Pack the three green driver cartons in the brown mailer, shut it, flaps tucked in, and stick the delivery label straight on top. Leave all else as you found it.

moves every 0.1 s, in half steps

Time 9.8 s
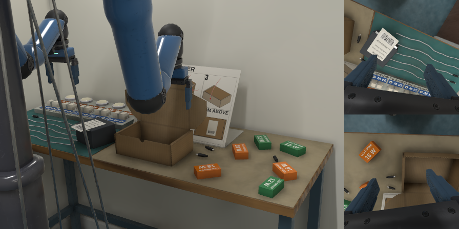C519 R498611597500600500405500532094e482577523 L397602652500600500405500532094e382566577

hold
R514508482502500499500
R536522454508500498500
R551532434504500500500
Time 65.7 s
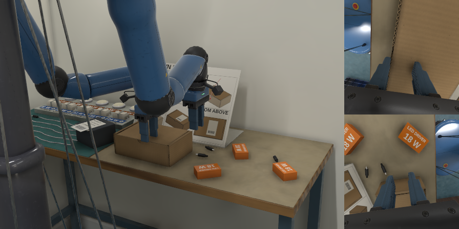C519 R517629596500600499448500414028e487579522 L477644610500600500552500585044e410578567

hold
L499488498
L499470498
L500460500
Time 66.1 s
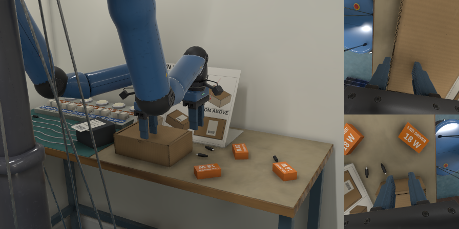C519 R517629596500600499448500415028e487579522 L476639610500600500552500585044e410578566

L500462500
L500476500
hold
hold
hold
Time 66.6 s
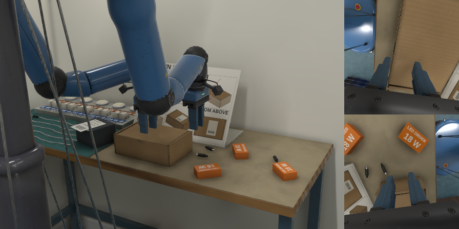C519 R517629596500600500448500415028e487579522 L476635610500600500552500585044e409578566

hold
B499501500
B495506499
B489515498
B483525497
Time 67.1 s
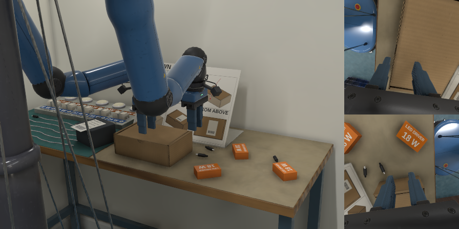C519 R515629595499600499448499415028e484579522 L474636609499600500552500585044e406578566

B478531497
B477533496
B479531496
B483525497
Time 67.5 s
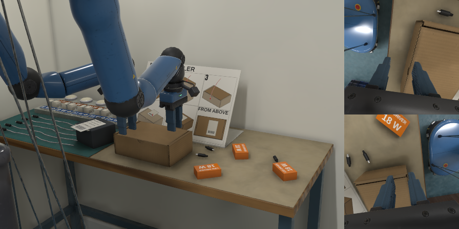C519 R497628593501600500447500415028e467579520 L456635607500600500553500585044e390578565

R508504501 B490515498
hold
hold
L508502501
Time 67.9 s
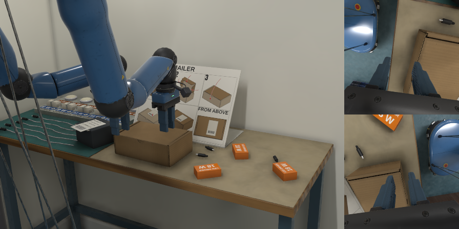C519 R494629592500600500447500415028e462579519 L453635607500600500554500584044e385578565

hold
hold
hold
hold
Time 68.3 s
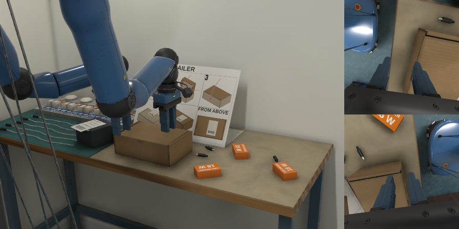C519 R494628592500600500447500415028e463579519 L453635607500600500553500584044e386578565

hold
hold
hold
L500480500510500490500
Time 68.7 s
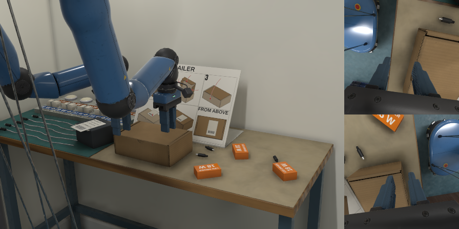C519 R494629592500600499447500415028e463579519 L454636607500600500554500584044e386578565

L497462500521502478500
L496458498532502469500
L493460501540502463500
L482468509546502461500
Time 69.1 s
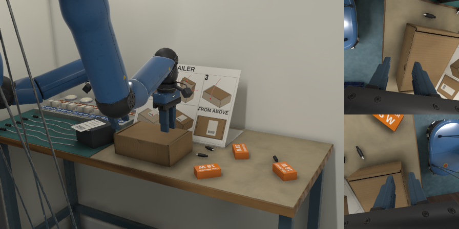C519 R494629592500600499447500415028e463579519 L453627607521595521551470581044e372583555

L469476519547500463500
L452492530549500466500
L437506537553500470500
L429510539553502473500
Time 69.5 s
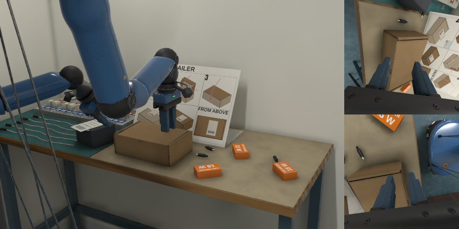C519 R494629592500600500447500415028e463579519 L443625614543573553539432562044e349583542

L427510540551506475500
L426512541551508477500
L426514541548506480500
L427516540543506481500
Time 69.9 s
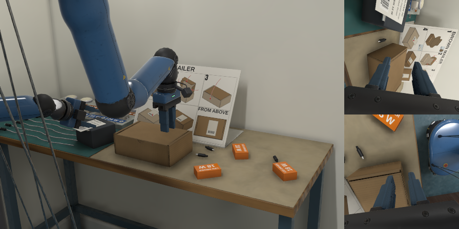C519 R494628592500600500447500415028e463579519 L427628623557541572527409531044e338580529

L426518538539506482500
L427522540535506483500
L428528542529508482500
L433534541523512481500
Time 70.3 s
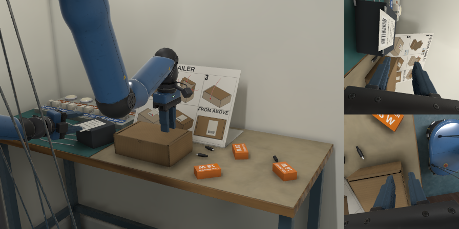C519 R494629592500600500447500415028e463579519 L412633631565513575514401505044e350581525

L439540539517514479500
L456548528503514482500
L474552516494514487500
L489532506
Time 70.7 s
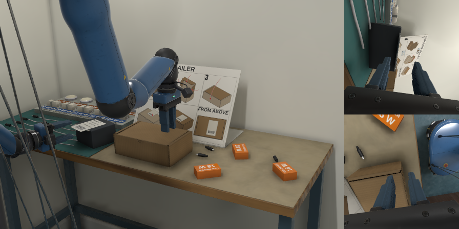C519 R494629592500600499447500415028e463579519 L402643637573500568501400499044e359584544

L497510502499502498500
L502500499
hold
hold
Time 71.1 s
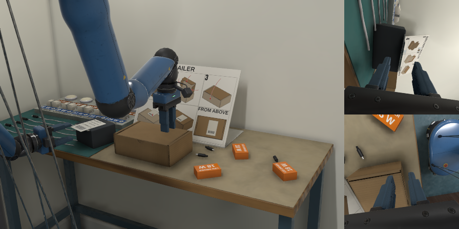C519 R494629592500600500447500415028e462579519 L401645638574500567500400500044e359584546

hold
hold
hold
L500500500
